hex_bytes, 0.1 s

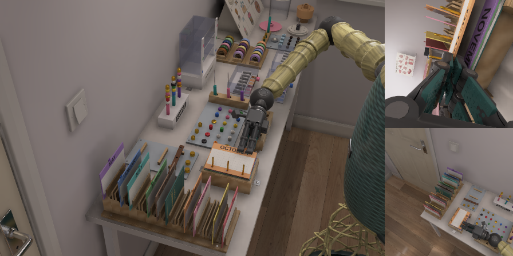R 188 1005 1110, -32 21 -93, 7 98 20, 2. Base. Camera 1091, 1 64 77, 100 -1 0

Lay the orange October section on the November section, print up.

8017FB802800800800E47800800800
